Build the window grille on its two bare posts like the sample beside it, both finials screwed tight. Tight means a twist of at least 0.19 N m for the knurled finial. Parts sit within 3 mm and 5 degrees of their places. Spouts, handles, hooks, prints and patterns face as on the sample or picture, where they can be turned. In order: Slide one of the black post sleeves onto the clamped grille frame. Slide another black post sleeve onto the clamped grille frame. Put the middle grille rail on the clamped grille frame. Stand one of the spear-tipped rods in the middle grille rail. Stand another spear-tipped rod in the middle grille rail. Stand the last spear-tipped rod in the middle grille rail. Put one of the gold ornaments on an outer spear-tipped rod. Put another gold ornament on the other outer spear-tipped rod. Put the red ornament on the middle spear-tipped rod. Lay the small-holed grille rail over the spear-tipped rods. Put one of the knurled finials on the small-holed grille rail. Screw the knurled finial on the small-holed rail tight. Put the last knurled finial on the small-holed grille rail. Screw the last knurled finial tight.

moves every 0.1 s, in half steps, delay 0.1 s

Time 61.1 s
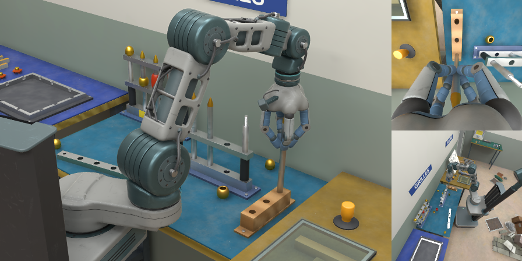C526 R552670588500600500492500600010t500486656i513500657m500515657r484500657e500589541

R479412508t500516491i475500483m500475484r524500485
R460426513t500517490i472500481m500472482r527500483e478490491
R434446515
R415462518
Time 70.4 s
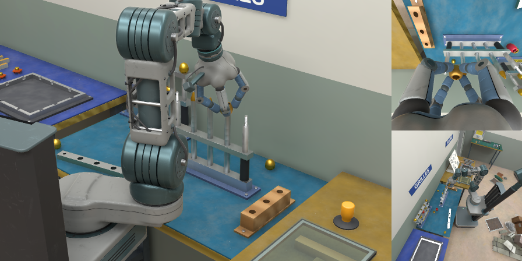C526 R516653606522594526490476596025t500477656i521500656m500521656r476500656e477581522

R511494553
R505500529
R501500511
hold
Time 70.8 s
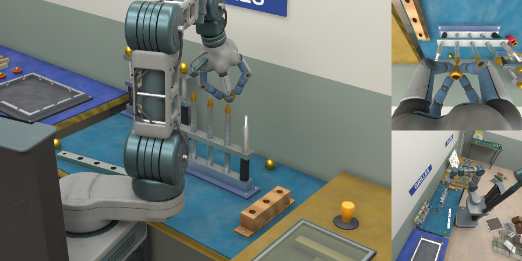C526 R518651616522594525490476597025t500477656i521500656m500521656r476500656e480582532

R500500500
R500502500
R499510498
R497524499
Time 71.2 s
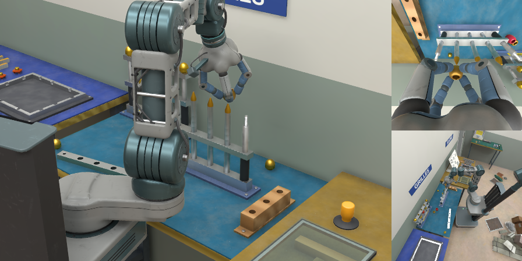C526 R518651616522594526489476596025t500477656i521500656m500521656r476500656e480582532

R498540501i479500489m499479489r523500488
R498552501m499479489
R498566501m499479489
R498574501m499479489
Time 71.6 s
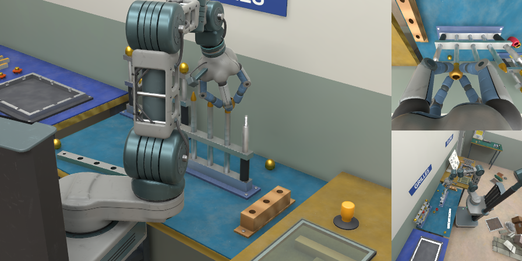C526 R518658616522594526490476597025t500477656i521500656m500521656r476500656e480582533

R500578500m499479489
R499578498m499479489
R501568497m499479489e511512517
R500552500m498479489
